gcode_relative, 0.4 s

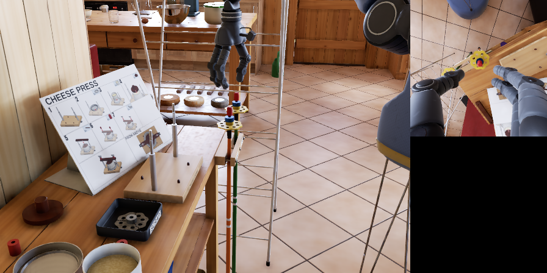R 371 -576 256, 0 0 -100, 95 30 0, 60, tips 0 -42 177, 15 41 178, -15 40 178. Base. Camera 1031 536 630, -42 -82 -40, -89 46 -1

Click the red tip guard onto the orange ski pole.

M2
